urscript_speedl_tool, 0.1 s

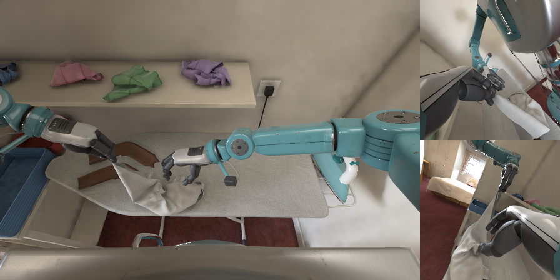R -95 508 226, -39 89 -23, -91 -33 24, 37, tips 15 21 125, 21 73 126, 4 73 125. L -254 405 237, 29 96 -1, -96 29 3, 0, tips 15 -54 122, 21 -61 125, 5 -39 121. Base. Head 0 54. Camera 1577, 0 81 58, 100 0 0

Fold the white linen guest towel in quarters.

speedl(in_tool([-0.114, 0.021, 0.039, 0.50, -0.49, -0.27]), a=5) # right
rq_move(157) # right
set_thumb([0.000, 0.000, 0.000]) # right
set_index([0.000, 0.000, 0.000]) # right
set_middle([0.000, 0.000, 0.000]) # right
speedl(in_tool([0.000, 0.000, 0.000, 0.00, 0.00, 0.00]), a=5) # left
rq_move(255) # left
set_thumb([0.000, 0.000, 0.000]) # left
set_index([0.000, 0.000, 0.000]) # left
set_middle([0.000, 0.000, 0.000]) # left
set_base([0.000, 0.000, 0.00])
set_head([0.00, 0.00])
